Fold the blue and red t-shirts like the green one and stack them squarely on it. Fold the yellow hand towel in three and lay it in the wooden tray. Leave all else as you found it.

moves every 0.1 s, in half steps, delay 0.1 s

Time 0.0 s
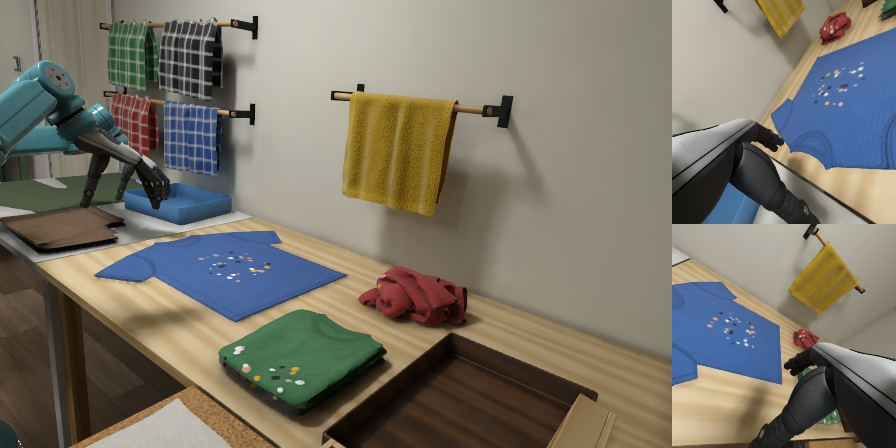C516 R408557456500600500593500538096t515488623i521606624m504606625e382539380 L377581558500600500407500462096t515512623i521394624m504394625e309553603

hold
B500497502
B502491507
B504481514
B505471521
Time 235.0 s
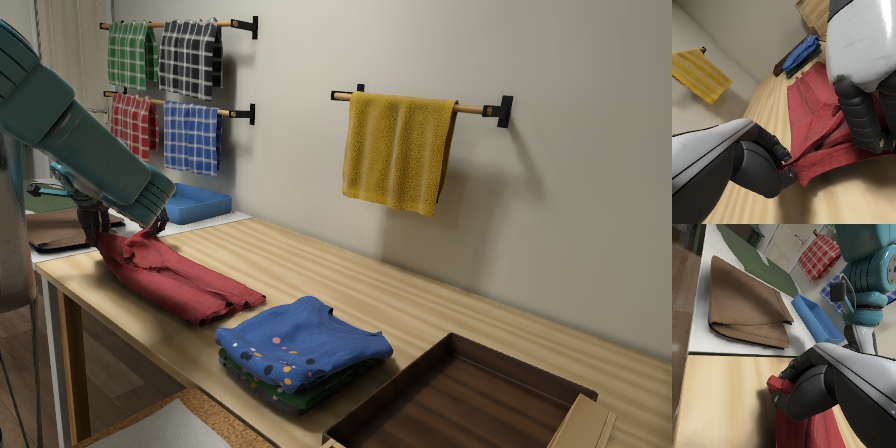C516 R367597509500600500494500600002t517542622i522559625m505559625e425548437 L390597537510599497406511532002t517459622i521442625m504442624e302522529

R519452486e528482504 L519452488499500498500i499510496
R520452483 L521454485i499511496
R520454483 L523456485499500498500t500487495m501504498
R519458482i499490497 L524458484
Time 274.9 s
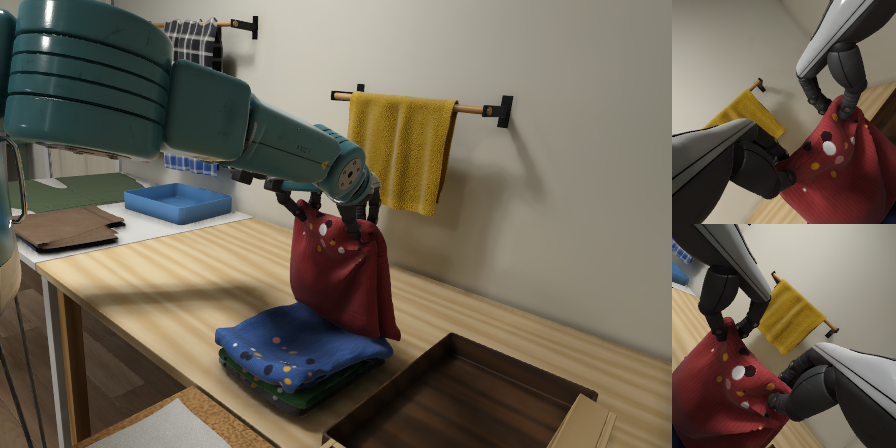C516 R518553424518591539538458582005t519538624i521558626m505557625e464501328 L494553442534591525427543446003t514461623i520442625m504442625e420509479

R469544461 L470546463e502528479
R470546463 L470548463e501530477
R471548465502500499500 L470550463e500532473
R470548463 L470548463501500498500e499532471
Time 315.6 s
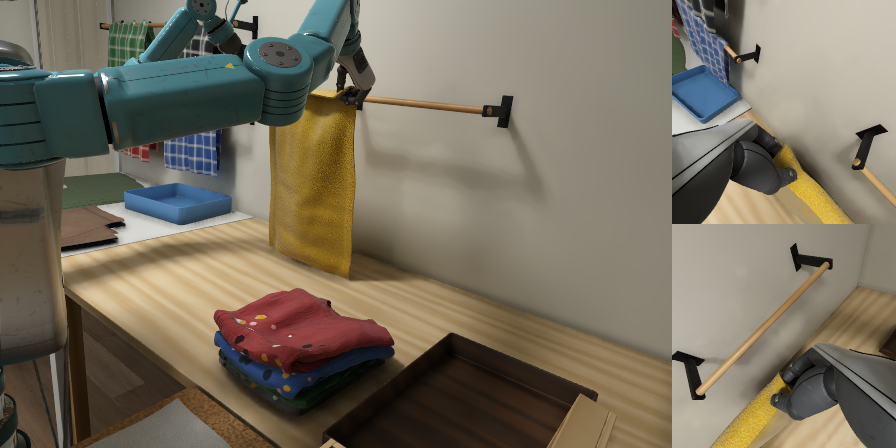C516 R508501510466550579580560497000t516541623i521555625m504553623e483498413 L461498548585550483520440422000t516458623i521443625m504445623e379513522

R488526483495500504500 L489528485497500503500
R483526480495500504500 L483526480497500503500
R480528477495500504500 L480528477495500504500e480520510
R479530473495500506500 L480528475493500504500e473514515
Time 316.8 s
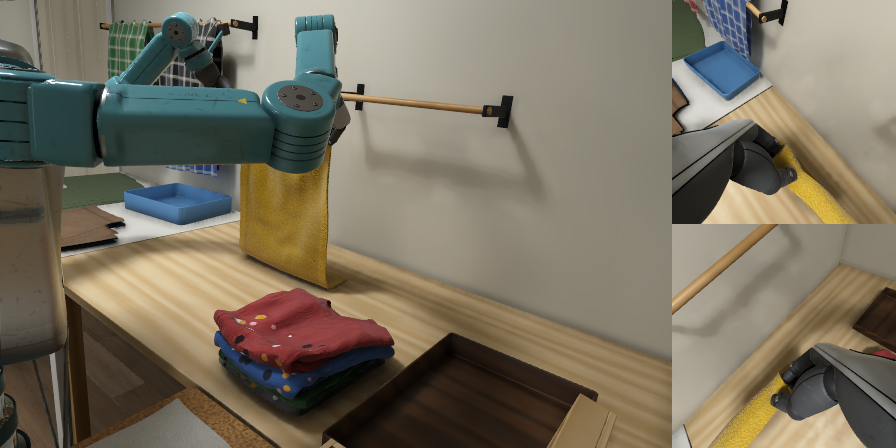C516 R495522495460556573574567489000t516541623i521555625m504553623e492512399 L449519532580556477527433430000t516458623i521443625m504445623e365523529

R476538468492498507500 L476538470492500507500e467506510
R476540468492500507500 L476538470492502507500e467504510
R476538470492500507500 L476540470492502507500e467500510
R476540470492500507500 L474540470492500507500e469500509
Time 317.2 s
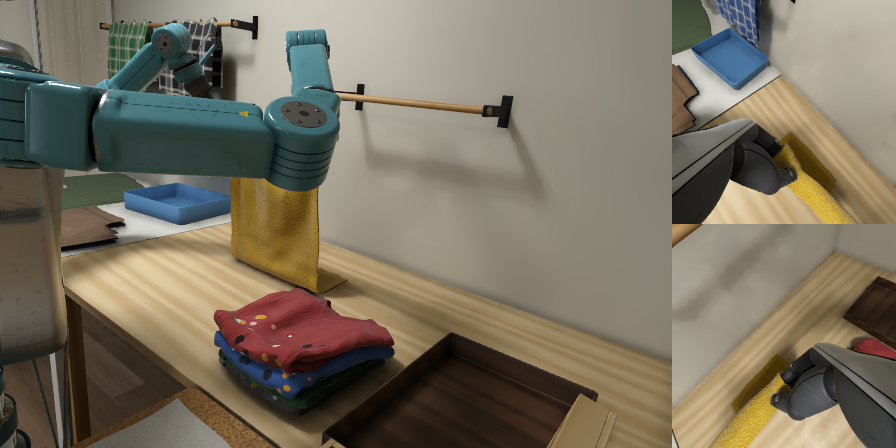C516 R490531488458558570570569485000t516541623i521555625m504553623e493516393 L443527525577558474530431434000t516458623i521444625m504445623e358525531

R476538470491500505500 L474538470492500507500e475508506
R476538470491500505500 L476536470492500507500
R477536472494498506500 L477536472494500506500
R479538471494498506500 L477538472494500506500
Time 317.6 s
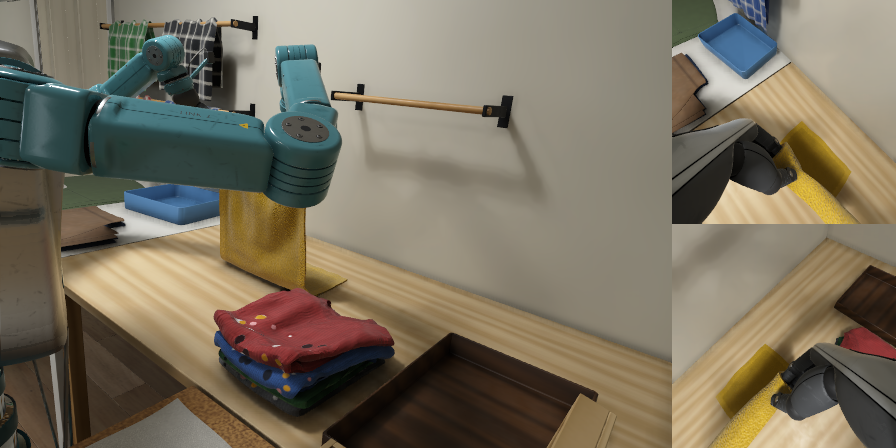C516 R484539481455560566568571481000t515541623i521555625m504553623e494520389 L438536519574560471533429438000t516458623i521444625m504445623e353526532

R479538471492500507500 L477538472492502507500
R479538471492500507500 L479536471492502507500
R477536472492500507500 L479536473492500507500
R477536472494500506500 L477538472494500506500
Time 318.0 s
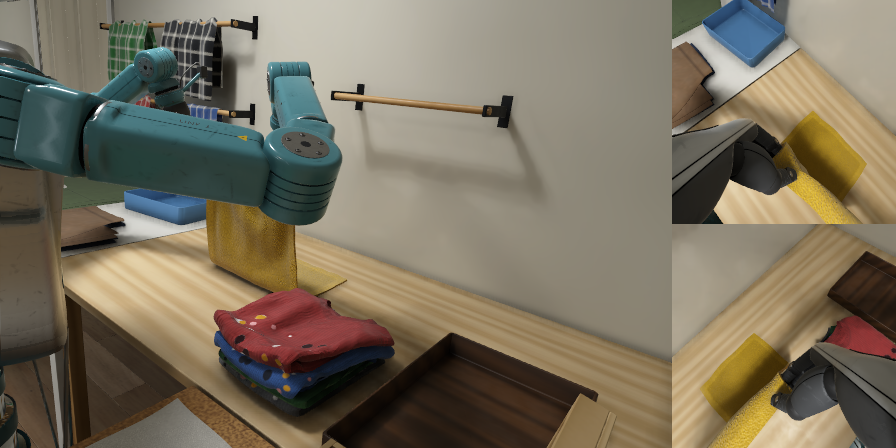C516 R479547475452561563564573477000t515541623i521555625m504553623e494525384 L433544512572562467536427442000t516458623i521444625m504445623e350531532

R477538472494500506500 L477538472494500506500
R477536473492498507500 L477536472492500507500
R480534475491500505500 L480534475492500507500
R488522483495500504500 L487522485
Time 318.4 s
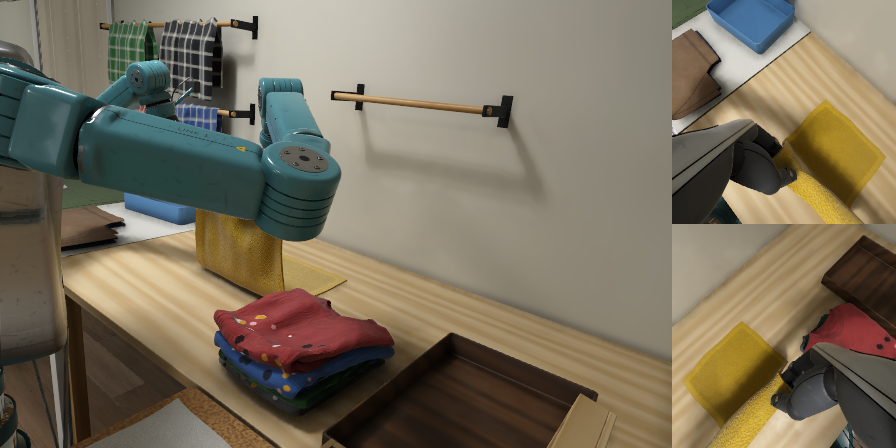C516 R474555469449563559561575473000t515541623i521555625m504554623e494528380 L428552506569563464540425447000t516458623i521444625m504445623e347536531

hold
hold
hold
hold
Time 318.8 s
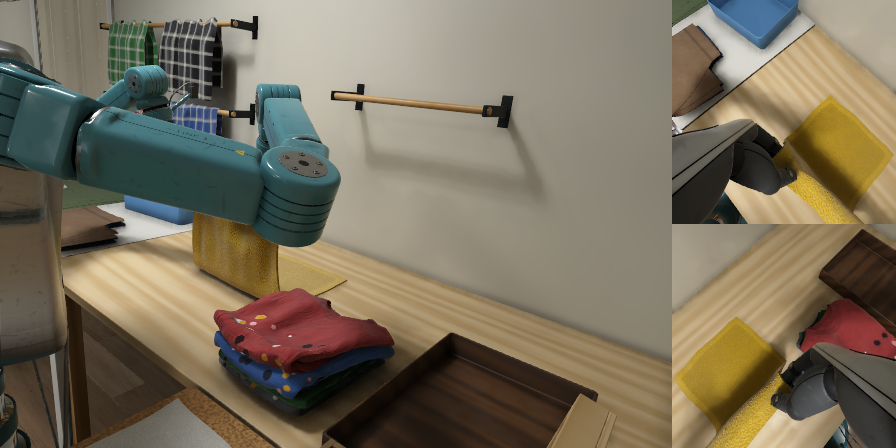C516 R473557467449563558560575472000t515541623i521555625m504554623e494529378 L427554505568563463541425447000t516458623i521444625m504445623e346537531

hold
hold
hold
hold
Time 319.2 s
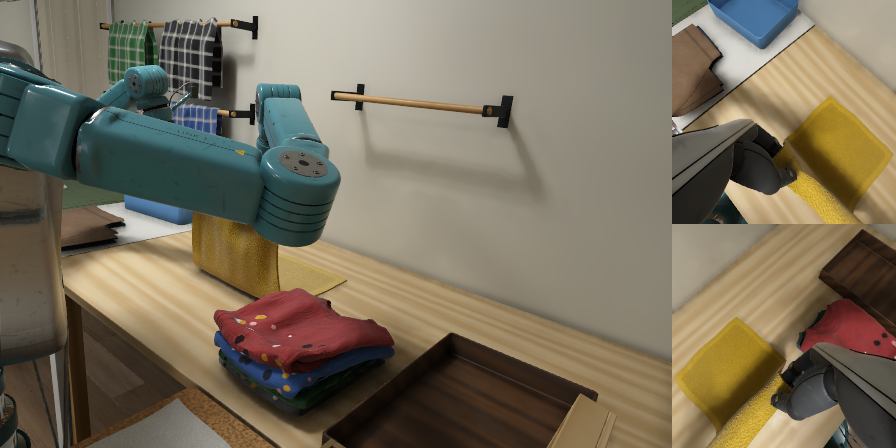C516 R473557467449563558560575472000t515541623i521555625m504554623e494529378 L427554505568563463541425447000t516458623i521444625m504445623e346537531

hold
hold
hold
hold
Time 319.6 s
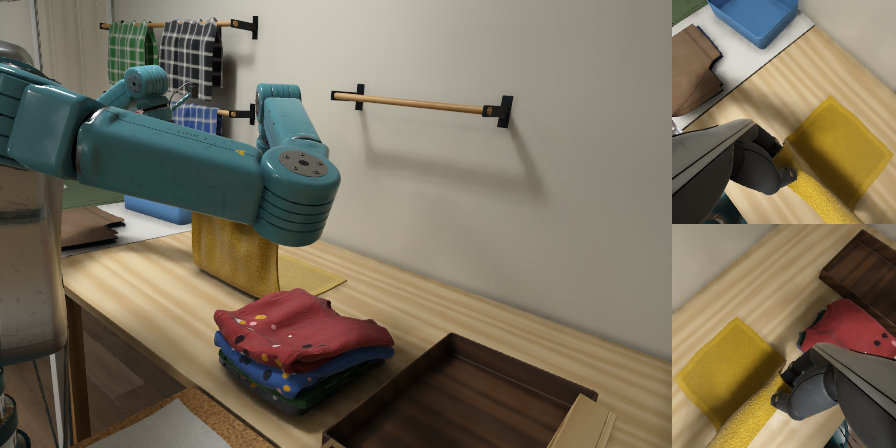C516 R474557467449563558560575472000t515541623i521555625m504554623e494529378 L427554505568563463541425447000t516458623i521444625m504445623e346537531

hold
hold
hold
hold
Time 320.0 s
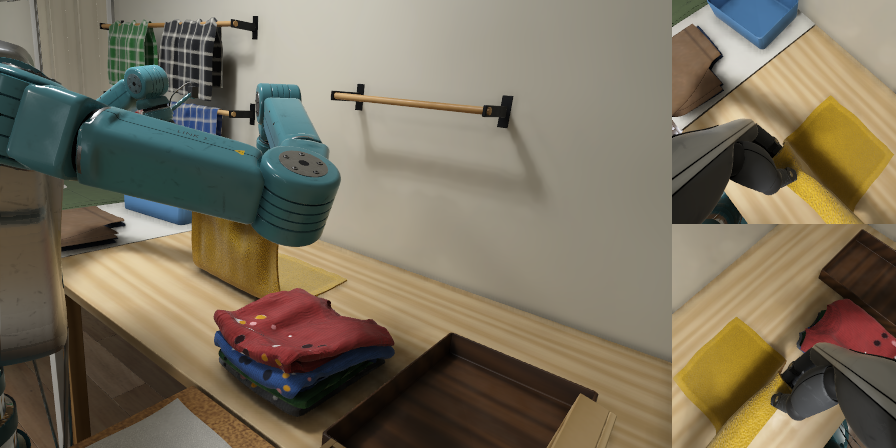C516 R474557467449563558560575472000t515541623i521555625m504554623e494529379 L427554505568563463541425447000t516458623i521444625m504445623e346537531

hold
R490518486 L489518485
R479536473498500501500 L479536471498500501500
R475544466 L473544466
R475542466498500501500 L474542468
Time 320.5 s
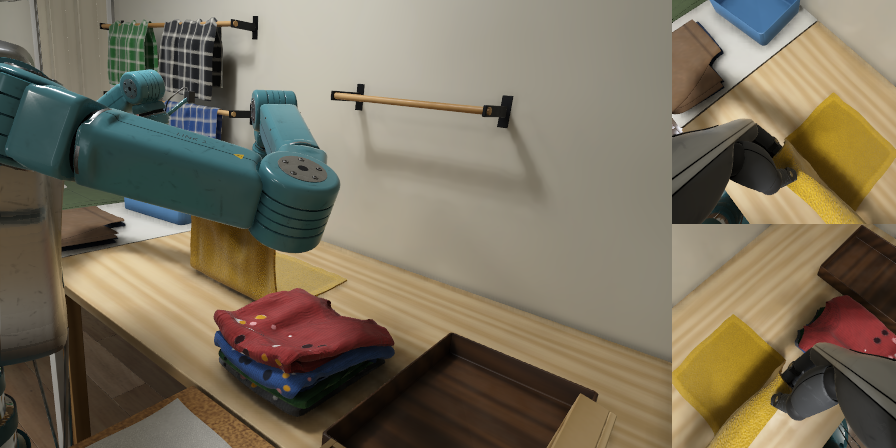C516 R471560465449563558560575472000t515541623i521555625m504554623e494531376 L425557502568563463541425448000t516458623i521444625m504445623e344539530

R476540470499500502500 L476540470498500501500
R479538471497500503500e496508472 L479538471497500503500
R479536473e496506474 L479536473e487534483
R479534473 L480532475499500502500e489546478
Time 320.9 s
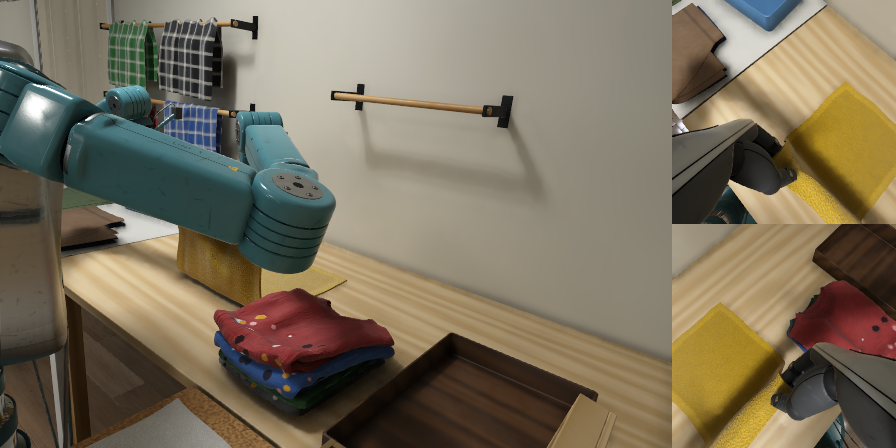C516 R466569458448563557559575471000t515541623i521555625m504554623e493534369 L420566495568563462541425449000t516458623i521444625m504445623e339544529

R479532473498500501500 L480532475497500503500e489546476
R480530475497500503500 L480532475e487542477
R480530477 L480530475e485538477
R482530476496498501500 L480528477499500502500e485532479
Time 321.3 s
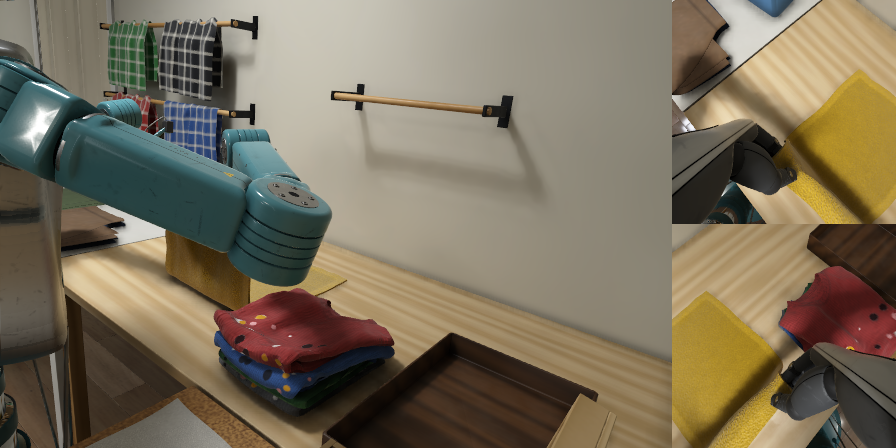C516 R462576453447563557558575470000t515541623i521555625m504554623e492536364 L415573490567563461542424450000t516458623i521444625m504445623e337553524

R486524481496500501500 L486522481497500503500e487522485
R490518488497500503500 L491520490497500503500
R499512498495500506500 L500514500495500504500
R507508508494500506500 L507510508493500504500
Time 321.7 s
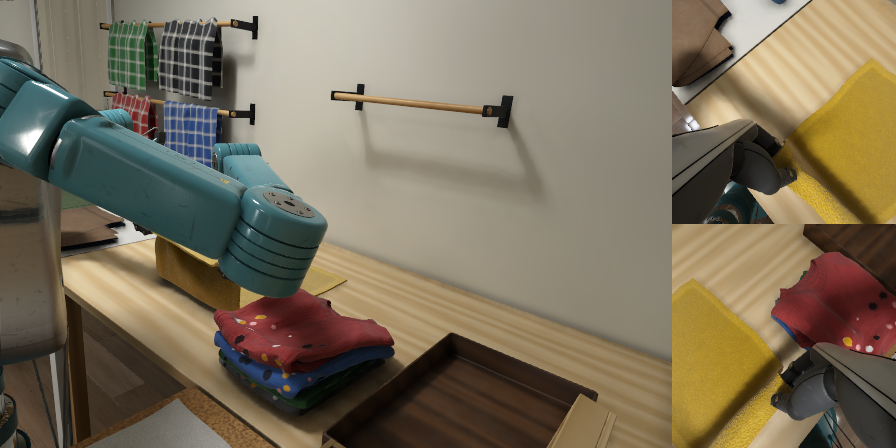C516 R459581449446564555557576468000t515541623i521555625m504554623e491538362 L412578486566564460543424451000t515458623i521444625m504445623e334558520

R513506517492500507500 L514506519492500507500
R517504522490500507500 L518506526490500509500
R520504525490500507500 L521506529488500510500
R520506525488500508500 L523506527488500508500
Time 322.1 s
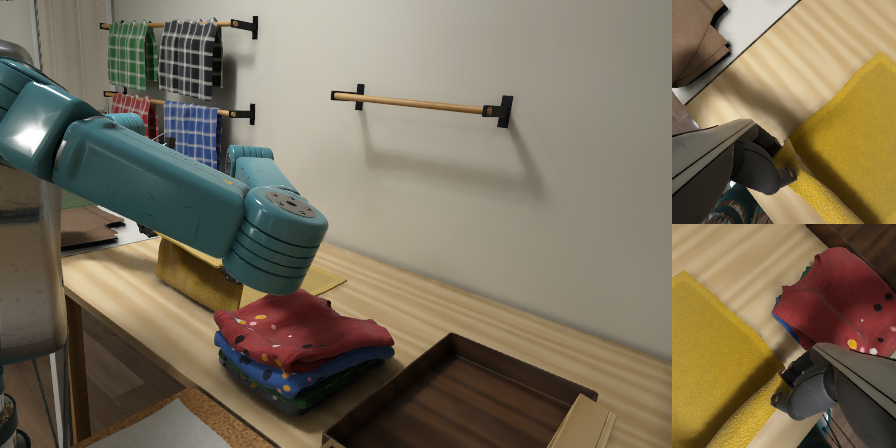C516 R461583451443564551553576464000t515541623i521555625m504554623e491539366 L415580489562564456547424456000t515458623i521444625m504445623e335558521

R520508523488500508500 L520508525490500507500
R517508520490500509500 L518512524490500507500
R516510518490500509500 L518512524490500509500
R517512520490500507500 L520514523490500509500
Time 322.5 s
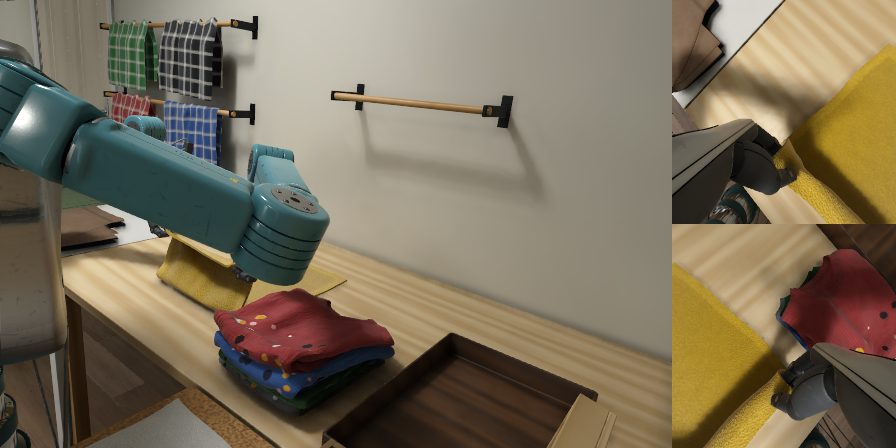C516 R465584456438564546548576457000t515541623i521555625m504554623e491540373 L419582494558564450552423462000t515458623i521444625m504445623e339557521

R517514522490500507500 L520516523490500507500
R517514520490500507500 L518518524490500507500
R516516518488500508500 L518518524490500509500
R516516518490502507500 L517520522490500509500
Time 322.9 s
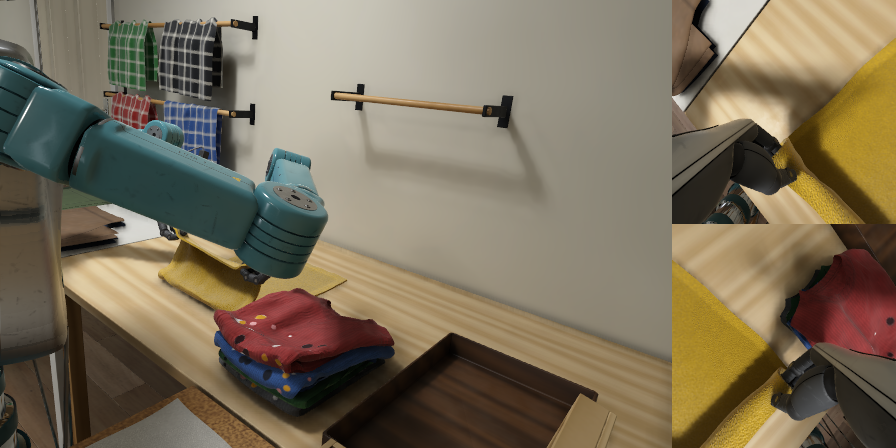C516 R468587460434564541544576452000t515541623i521555625m504554623e490540380 L423585499554563445557424468000t515458623i521444625m504445623e343557521

R510510512494502506500 L510512514
R503504503
R500500500
L500500500
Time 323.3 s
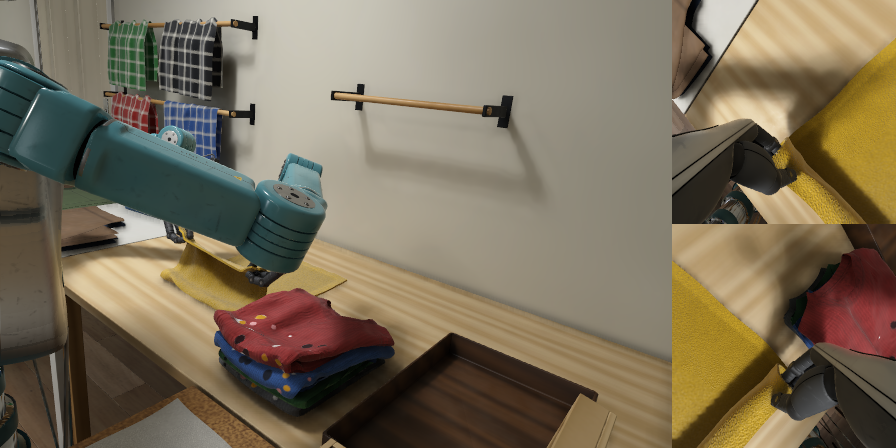C516 R470589463432563538540575447000t515541623i521555625m504554623e490541385 L425588502551563442560425472000t515458623i521444625m504445623e346557521

hold
R502504501498500501500 L502504501496500501500
R507512508493500504500 L507514508492500507500e511488507
R511520515488500510500 L511524515488500510500e518482511
